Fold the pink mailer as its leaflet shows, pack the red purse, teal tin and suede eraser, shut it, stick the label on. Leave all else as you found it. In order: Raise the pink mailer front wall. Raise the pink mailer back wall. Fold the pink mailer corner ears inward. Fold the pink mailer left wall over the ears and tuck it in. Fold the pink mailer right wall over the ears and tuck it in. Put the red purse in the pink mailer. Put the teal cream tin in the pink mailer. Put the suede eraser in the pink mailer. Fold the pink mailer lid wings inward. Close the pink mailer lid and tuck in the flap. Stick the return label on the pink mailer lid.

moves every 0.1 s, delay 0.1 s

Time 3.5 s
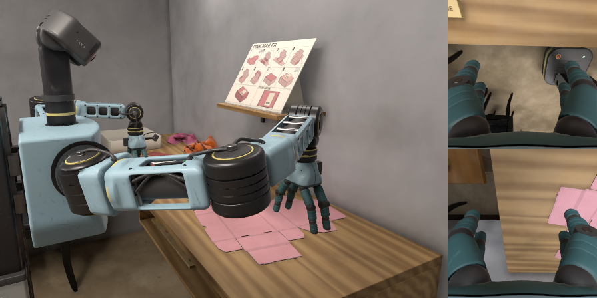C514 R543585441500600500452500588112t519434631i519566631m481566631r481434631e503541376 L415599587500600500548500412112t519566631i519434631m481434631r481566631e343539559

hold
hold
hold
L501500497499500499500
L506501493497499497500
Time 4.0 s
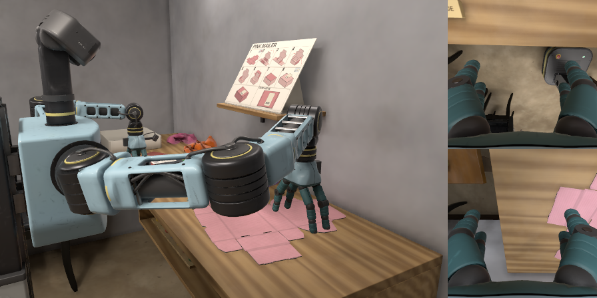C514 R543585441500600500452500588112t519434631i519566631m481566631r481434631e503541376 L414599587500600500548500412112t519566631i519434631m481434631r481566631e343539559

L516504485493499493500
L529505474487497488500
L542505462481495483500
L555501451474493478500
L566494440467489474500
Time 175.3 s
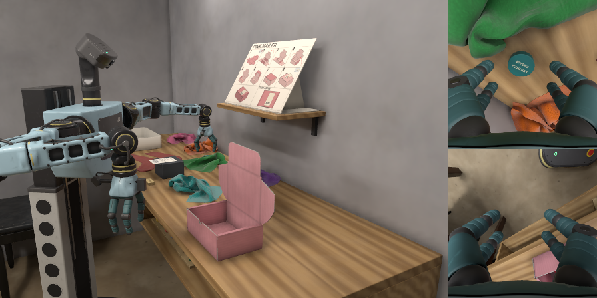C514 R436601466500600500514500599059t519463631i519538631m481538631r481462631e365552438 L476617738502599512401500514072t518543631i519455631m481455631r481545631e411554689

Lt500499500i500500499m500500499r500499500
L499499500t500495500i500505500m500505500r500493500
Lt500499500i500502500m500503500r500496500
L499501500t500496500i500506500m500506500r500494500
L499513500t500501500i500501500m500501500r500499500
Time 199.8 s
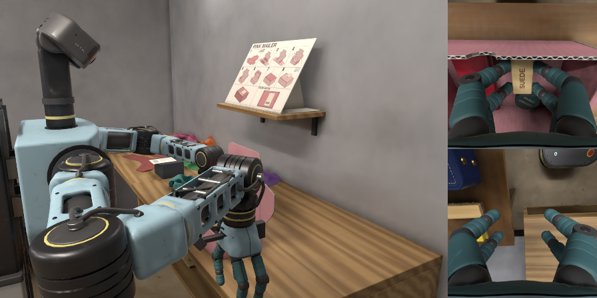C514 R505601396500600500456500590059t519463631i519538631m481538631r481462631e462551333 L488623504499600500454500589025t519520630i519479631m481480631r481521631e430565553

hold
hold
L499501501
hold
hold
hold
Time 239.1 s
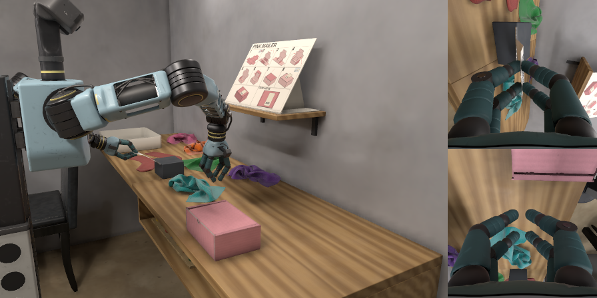C514 R491593542494599512412500452008t518488631i519512631m481512631r481488631e478511462 L397597643581539543534408519000t519504630i519493631m481494631r481506631e302520600

B498442501
B498437501
B498435500
B498435500
B498439501
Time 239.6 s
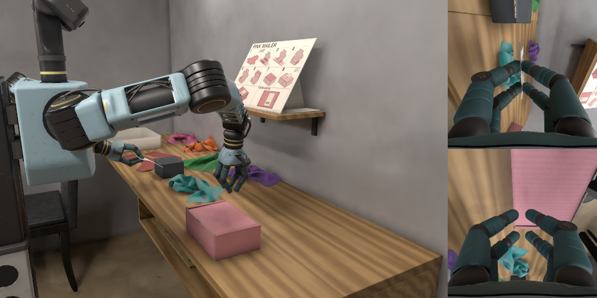C514 R506593512493599512412500452008t518488631i519512631m481512631r481488631e491511436 L411596613581539544534408518000t519504630i519493631m481494631r481506631e315520572

Lt500491496i500514493 B498445501
B498455500
B499466500
B500479500
B500491500
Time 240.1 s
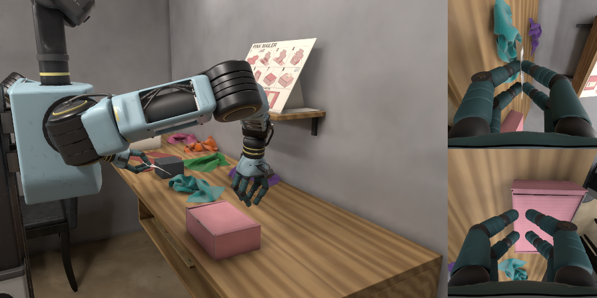C514 R518593487493599513412500452008t518488631i519512631m481512631r481488631e503511412 L423596588581539544535408518000t519504630i519493631m481494631r481506631e327520548

hold
hold
hold
hold
hold
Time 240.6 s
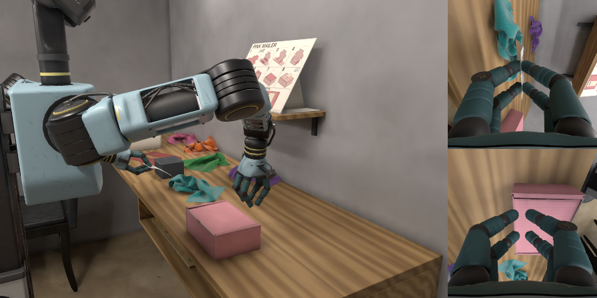C514 R518593487493599512412500452008t518488631i519512631m481512631r481488631e504511410 L423597588581539544534408519000t519504631i519493631m481494631r481506631e328520547

hold
hold
R500499498 L502500497
R502500489500501500500 L516502482501500498500
R505500480 L532504464502501496500
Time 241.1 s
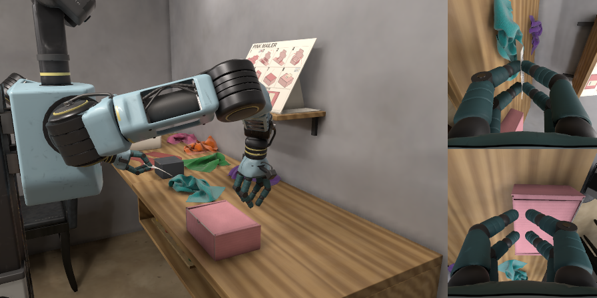C514 R518593486493599512412500452008t518488631i519512631m481512631r481488631e504511410 L424597587581539544534408518000t519504631i519493631m481494631r481506631e328521547

R505501480500502500500 L544506451502501495500
L549508445502501496500
L550508443502501496500
L550508442502501496500
L549505440
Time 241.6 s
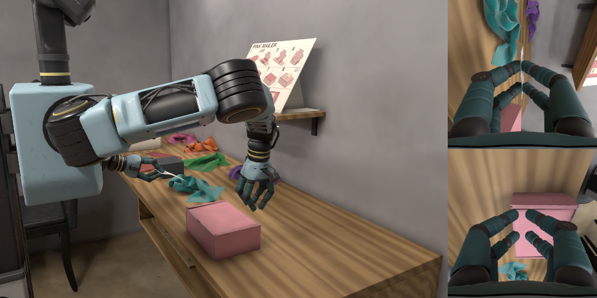C514 R520593481494599512411500454008t518488631i519512631m481512631r481488631e504511405 L440599571584533544529406516000t519504630i519493631m481494631r481506631e340528559

L549503438501501497500
L548500437
L546497436
L545494435500500501500i500515492
L543492434499500502500
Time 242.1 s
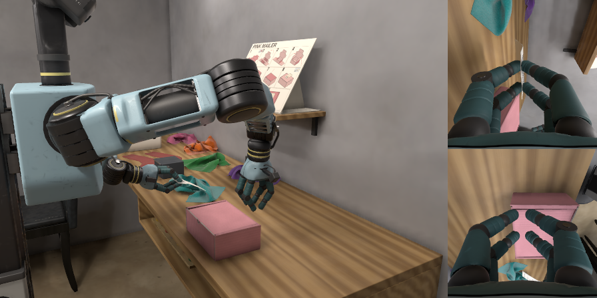C514 R520593481494599512411500454008t518488631i519512631m481512631r481488631e504511405 L459600548585529544526404514000t519504630i519493630m481494631r481506631e369543571

L542490433
L540490432498501503500e579532475
L539490431498501503500
L537491431498501504500
L535494429498500504500
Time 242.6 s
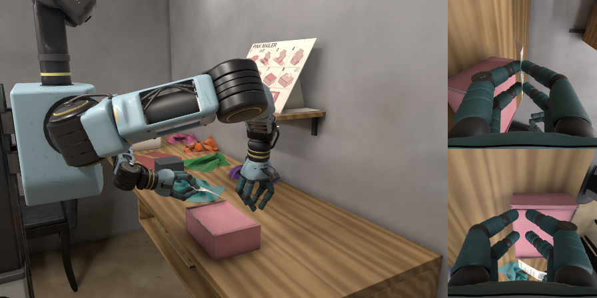C514 R520593481494599512411500454008t518488631i519512631m481512631r481488631e504511405 L474597525584532543528405515000t519504631i519493630m481494631r481506631e401557565

R499499499 L531496429498500504500
L526499434498500504500
L519502442498500503500
L511502461
L505501478
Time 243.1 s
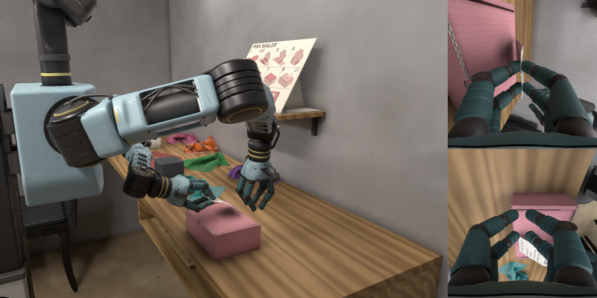C514 R520593481494599512411500454008t518488631i519512631m481512631r481488631e504511405 L488596496582538543534407517000t519504631i519493630m481494631r481506631e423567545

hold
hold
hold
hold
hold
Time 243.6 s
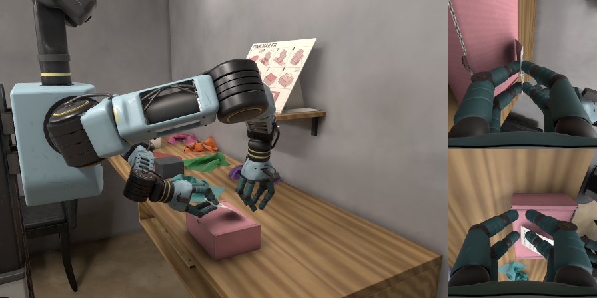C514 R520593481494599512411500454008t518488631i519512631m481512631r481488631e504511405 L490597490582539543534408518000t519504631i519493630m481494631r481506631e426569540

Lt500492497
L498500501
R499499501
L498501501
hold
L499500501
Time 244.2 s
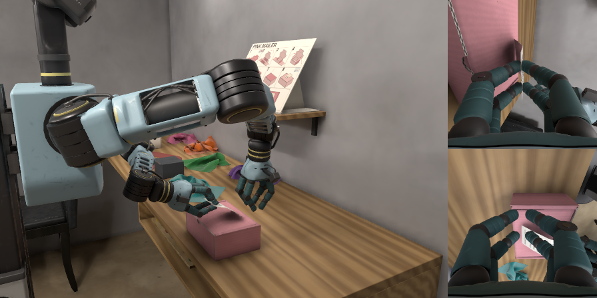C514 R520593481494599512411500454008t518488631i519512631m481512631r481488631e504511405 L489597491582539543534408518000t519504631i519493630m481494631r481506631e425569541

hold
hold
R485505519496507498500e496497526 L500501503
R471511538493514497500e491497551 L501503505
R460516553490520496500e485502571 L499507504
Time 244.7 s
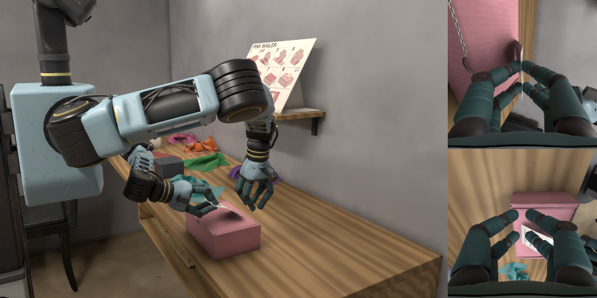C514 R518594483494599511410500457008t518488631i519512631m481512631r481488631e504511407 L490597491582539543534408518000t519504631i519493630m481494631r481506631e425569541

R458518556489522496500e479507574 L496511503
R468516542492517497500 L494513500
R480514524 L494514497
R491512509 L495513496
R497511502 L496512495
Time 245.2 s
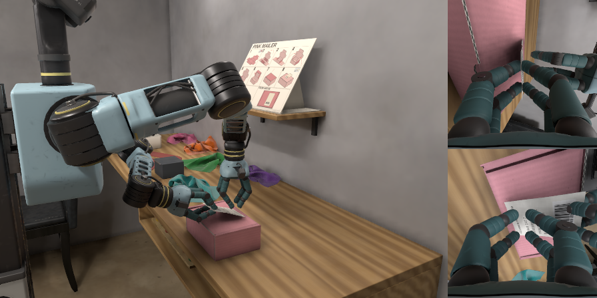C514 R506601500500600500403500478008t518488631i519512631m481512631r481488631e498513430 L488602492582539543534408518000t519504631i519493630m481494631r481506631e424570541

R499511500 L497508497
R499511500
R499511500
R499511499
R499512499
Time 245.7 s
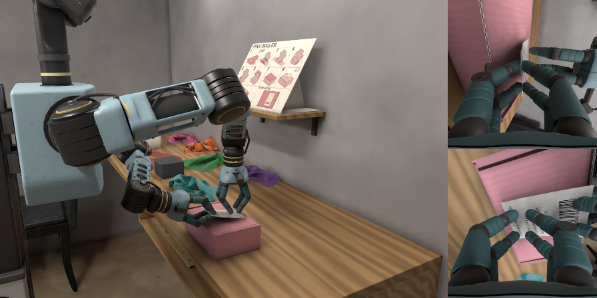C514 R506605501500600500402500478008t518488631i519512631m481512631r481488631e498515432 L488604491582539543534408518000t519504631i519493630m481494631r481506631e423571540

R499512499
R499510499
R499508499e502511500
R499507499e502510499
Rt500500501e502510499
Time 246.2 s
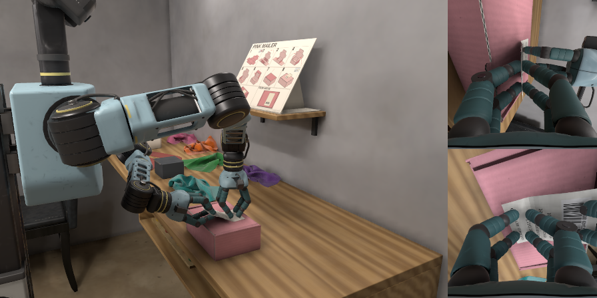C514 R506608500500600500402500478008t518488630i519512631m481512631r481488631e498518433 L488604491582539543534408518000t519505631i519493630m481494631r481506631e423571540

hold
Rt500499501
hold
hold
Rt500498501r500498501 Lt500496498i500507496m500508496r500493497
Lt500499500i500499500m500501500r500501500
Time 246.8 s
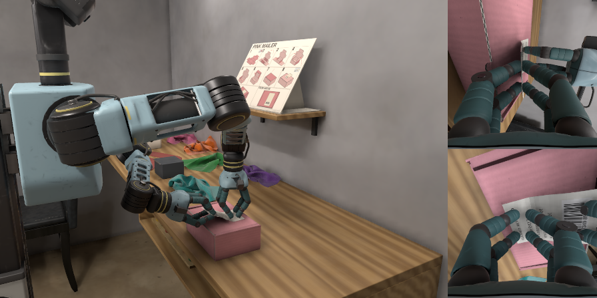C514 R506608501500600501402500478007t519489631i519512631m481512631r481489630e499519432 L488604491582539543534408518000t519505631i519493630m481494631r481506631e423571540

Lt500502500i500498500m500498500r500502500
Rr500498502 Lt500504500i500496500m500496500r500504500
Rt500497502 Lt500511500i500491500m500490500r500510500
Rr500497502 Li500491500m500489499r500508500
Li500496500m500490499
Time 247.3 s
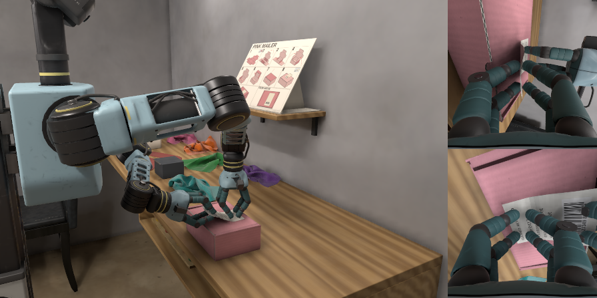C514 R506608501500600501402500478007t519489631i519512631m481512631r481489631e499519432 L488604491582539543534408518005t519510631i519488631m481490631r481510631e423571540

hold
L498499499
Rt500496501r500496502 L495497498m500498500
L491496495m500499500
Rt500495501 L486497492
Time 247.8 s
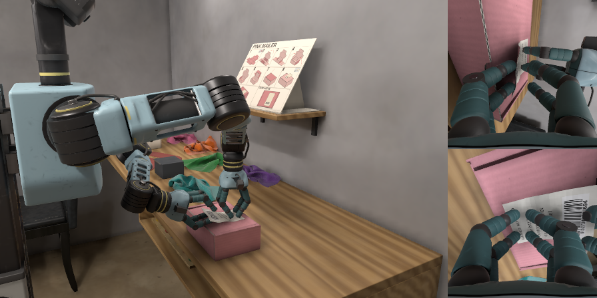C514 R506608501501600500402501478007t519489631i519512631m481512631r481489631e499519432 L487604491582538543534408518016t519517631i519484631m481480631r481516631e423571540

Rt500495502r500495502 L481498489500501501500m500503500
L477498486m500504499
Rm500499500r500493503 L479498488m500505499
Rt500494502r500494502 L486499491m500505498
Lm500505498
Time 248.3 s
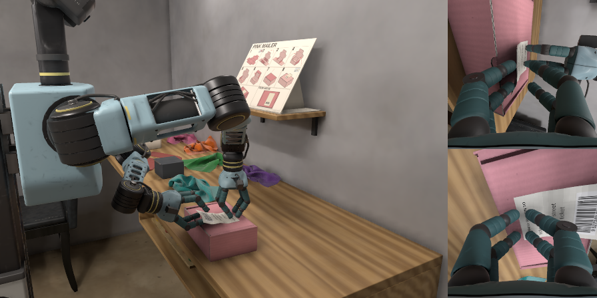C514 R506608500500600500402500478007t519489631i519512631m481512631r481490631e499519432 L481603488582539543534408518016t519517631i519484631m481480632r481516631e423573539

Rr500494502 Lm500504499
Rr500493502 Lm500503499
Rm500501500
Lm500502500
Rt500494502
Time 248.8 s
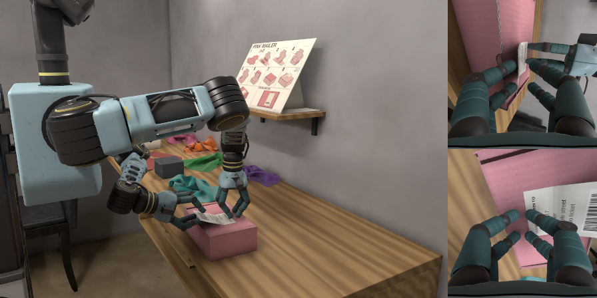C514 R506608500500600500402500478007t519489631i519512631m481511631r481489631e499519432 L480603487582539543535408518016t519517631i519484631m481485630r481516631e423574538

Rr500492503 Lm500499501
L501500500
Ri500501501
hold
Rt500494503m500502501r500491503
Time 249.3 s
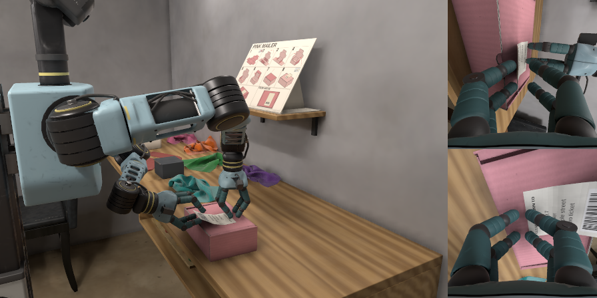C514 R506608500500600500402500478007t519488631i519511631m481512631r481489631e498519432 L480603487582539542535408518016t519517631i519484631m481485631r481516631e423574538

Rm500501501
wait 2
Ri500502500 L501502503500504500500e500494509
Rr500492503 L501504506500508500500
Rt500493502 L501505508500510500500
Ri500499500 L500505507500510500500
Ri500499500
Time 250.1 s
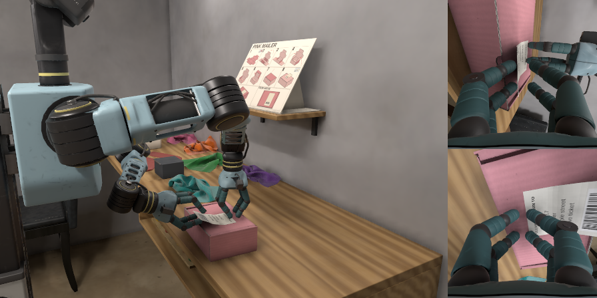C514 R506608500500600500402500478008t519488631i519513631m481512631r481488631e498519432 L480604488584539539535408516016t519517631i519484631m481485631r481516631e422571542

L500502502
hold
hold
hold
Lt500494500i500504501m500505500r500496501
Rm500501500
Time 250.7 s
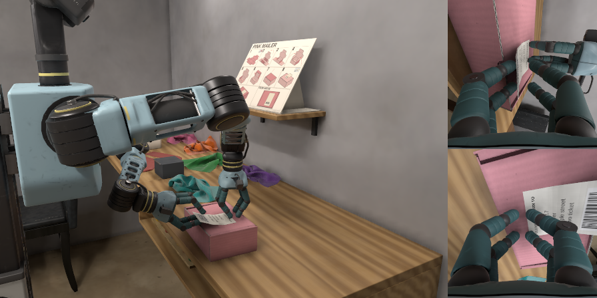C514 R506608500500600500402500478008t519488631i519512631m481512631r481488631e499519432 L480605489586539532536408513016t519517631i519484631m481485631r481516631e421570545

Lt500494499i500504500m500505500r500495500
Lt500494500i500505500m500505500r500494500
Ri500499500 Lt500494500i500506500m500505500r500494500
Rm500499500 Lt500495500m500505500r500494500
Li500505500m500504500r500495500
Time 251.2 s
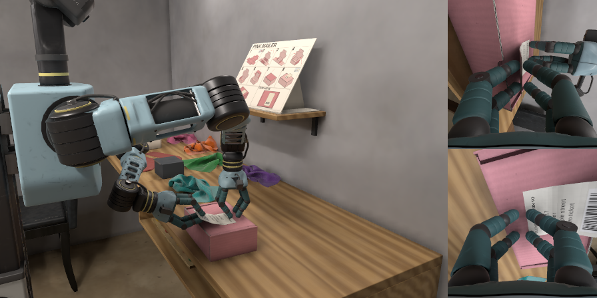C514 R506608500500600500402500478008t519488631i519512631m481512631r481488631e499519432 L480605489586539532536408514001t519507631i519490631m481491631r481509631e421570545

Lt500497498i500505498m500504498r500495498
R500500499 Lt500493496i500510494m500510494r500490494
R500489499 Lt500489494i500515491m500516491r500485491
R501480499 L501497501i500515492
R500474499t500498500m500501500r500496501 L502492501
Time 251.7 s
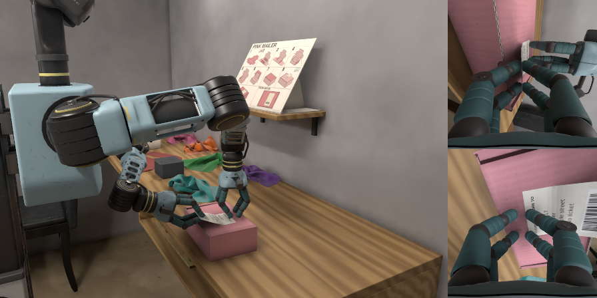C514 R506608500500600500402500478011t519484632i519512631m481512631r481485632e499519432 L480605489586539532537408514000t519505630i519493630m481494630r481506631e421570545

R499477499t500504498r500504498 L503488501
R497486499t500506498r500506498 L505485501
Ri500501500r500506498 L505486502
L504489501
R500499499 L502494501
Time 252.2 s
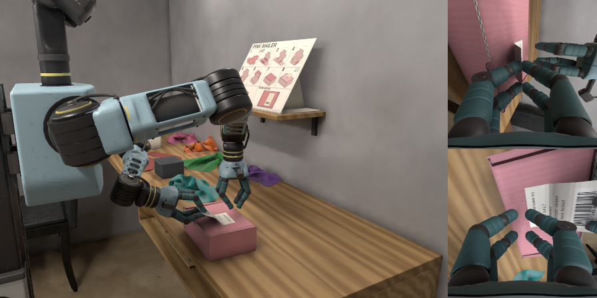C514 R506601500500600500402500478008t519487631i519512631m481512631r481486632e499516430 L482601490586539532537408514000t519505630i519493630m481494630r481505630e422568546

hold
R499499499
hold
hold
hold
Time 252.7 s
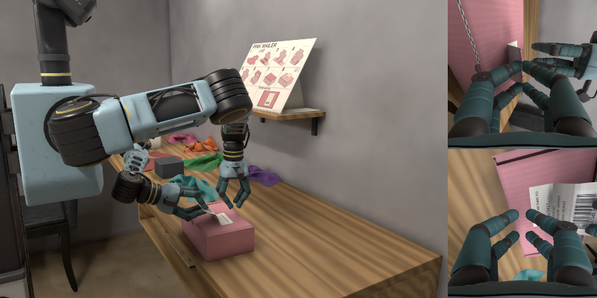C514 R506600500500600500402500478009t519488631i519512631m481512631r481488631e499515430 L483600490586539532537408514000t519505630i519493630m481494630r481505630e422567546

L499500499
L498500499
hold
hold
hold
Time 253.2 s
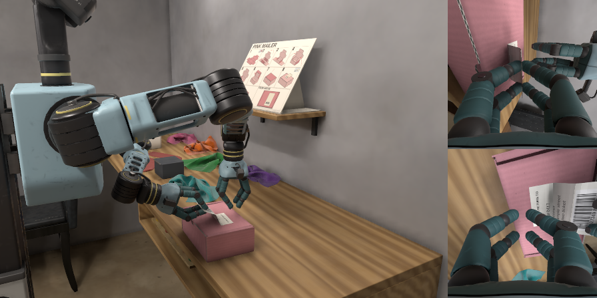C514 R506600500500600500402500478009t519488631i519512631m481512631r481488631e499515430 L482600490586539532537408514000t519505630i519493630m481494630r481505630e422568546

R501512498501489496500e500503501
R502522497502479493500e500505502 L499499499
R501526497502479493500
R500522497502485495500
R499516498
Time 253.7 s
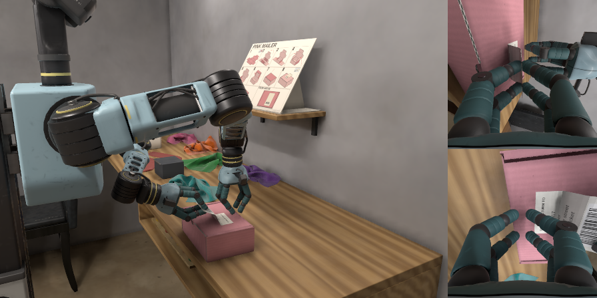C514 R507606500505600502407505464009t519488631i519512631m481512631r481488631e499516430 L482600490586539532537408514000t519505630i519493630m481494630r481505630e422568546

R499511499
R499508499
Ri500501501
hold
hold
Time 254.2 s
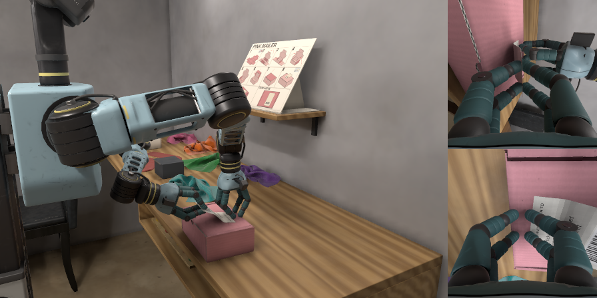C514 R507608500507600503410508458007t519488631i519511630m481511630r481487631e499518431 L482600490586539532536408513000t519505630i519493630m481494630r481506630e422568546

hold
Ri500502502m500502502
Rm500503502 L501498501
Rr500501500 L501497501
L502496501
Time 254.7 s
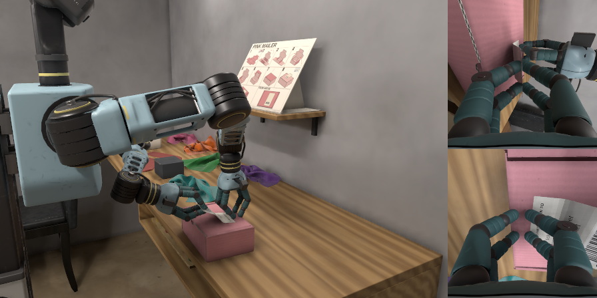C514 R507608500507600503410507458007t519488631i519511630m481511630r481487631e499518431 L482600490586539532536408514000t519505630i519493630m481494630r481506630e422568546

Ri500503502m500504502 L502495501
L503494501
Rr500502499 L502494501
Rm500505502 L502495501
Ri500504503 L502495501
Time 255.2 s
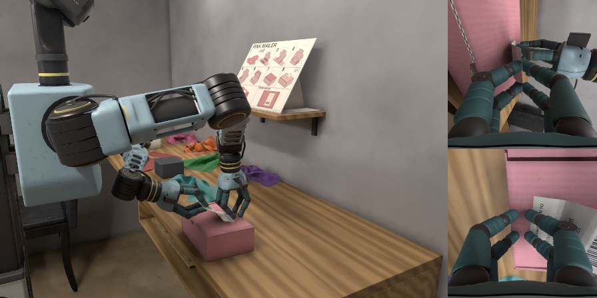C514 R507608500506600503410507458007t519488631i519511630m481511630r481488631e499518431 L483598490586539532537408514000t519505630i519493630m481494630r481506630e422567547

Rr500499500 L502495501
Rm500506503 L502495501
L502495501
Ri500505503 L503494500
Rm500507503 L503494500
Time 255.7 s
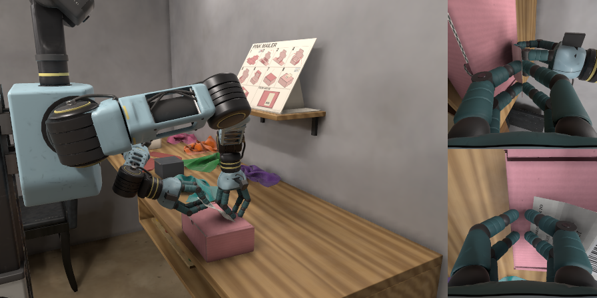C514 R507608500506600503410507458007t519488631i519511631m481511631r481488631e499518431 L484596490586539532537408514000t519505630i519493630m481494630r481506630e422566547

L502494500
L502495501
Ri500505503m500507503 L502495501
Ri500506503m500508503 L502495501
L502495501
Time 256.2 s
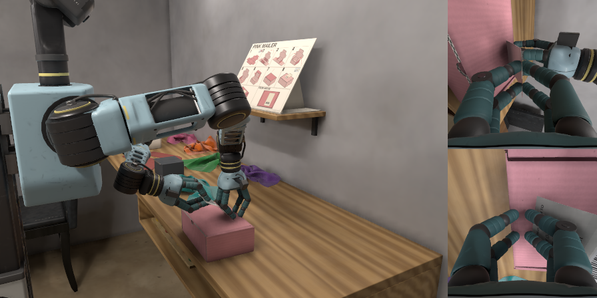C514 R507608500506600503410507458007t519488631i519511631m481511631r481488631e499518431 L484593491586539532537408514000t519505630i519493630m481494630r481506630e423565547

L502495501
L502495501
Rm500509502
hold
Ri500507502
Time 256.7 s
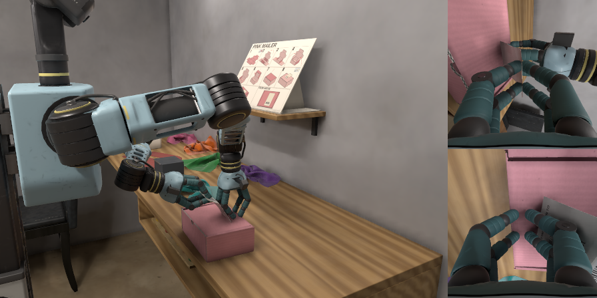C514 R507608500506600503410507458007t519488631i519511631m481511631r481488631e499518431 L485592491586539532537408514000t519505630i519493630m481494630r481506630e423564548

hold
hold
Ri500506503
hold
Rm500507503 L501500500
